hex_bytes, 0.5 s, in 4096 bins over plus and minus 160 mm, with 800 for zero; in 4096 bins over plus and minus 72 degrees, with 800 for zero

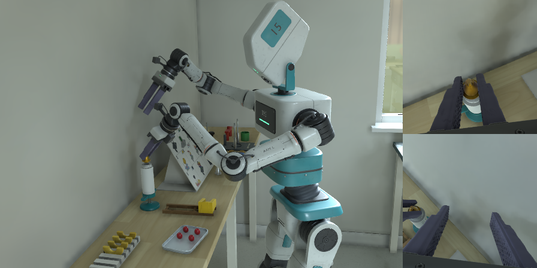R -254 350 1741, -60 78 -16, -40 -13 91, 68. L -243 512 1608, -58 74 33, 50 0 87, 22. Base. Camera 739, -1 26 97, 100 4 0

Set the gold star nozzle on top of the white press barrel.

80080080080080080078879D81587D800800800DD0800800800
